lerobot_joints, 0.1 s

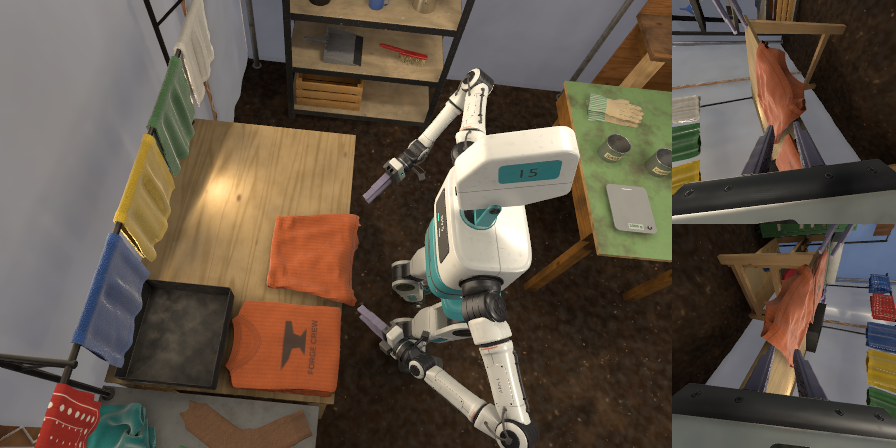R joints 67 104 -126 129 -137 -25 -86, 324 -261 865, 67 64 -37, 26 26 93, 35. L joints -57 69 6 135 -165 -3 -65, 334 181 864, 64 -67 -37, -25 27 -93, 36. Torso joints 350. Base. Camera 487 595 2304, -3 -46 -89, -100 -5 6
{"right_j1.pos": 67.0, "right_j2.pos": 103.7, "right_j3.pos": -126.1, "right_j4.pos": 128.6, "right_j5.pos": -137.0, "right_j6.pos": -24.6, "right_j7.pos": -86.2, "right_grip.pos": 27, "left_j1.pos": -57.4, "left_j2.pos": 69.4, "left_j3.pos": 5.9, "left_j4.pos": 135.2, "left_j5.pos": -165.1, "left_j6.pos": -3.3, "left_j7.pos": -65.5, "left_grip.pos": 28, "t1.pos": 350.3, "forward.pos": 0.0, "left.pos": 0.0, "turn_left.pos": 0.0}

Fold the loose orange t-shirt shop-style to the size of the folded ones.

{"right_j1.pos": 62.1, "right_j2.pos": 98.4, "right_j3.pos": -130.2, "right_j4.pos": 123.8, "right_j5.pos": -129.6, "right_j6.pos": -37.0, "right_j7.pos": -97.1, "right_grip.pos": 27, "left_j1.pos": -55.7, "left_j2.pos": 64.8, "left_j3.pos": -0.7, "left_j4.pos": 130.2, "left_j5.pos": -165.1, "left_j6.pos": -12.2, "left_j7.pos": -71.7, "left_grip.pos": 28, "t1.pos": 350.0, "forward.pos": 0.0, "left.pos": 0.0, "turn_left.pos": 0.0}
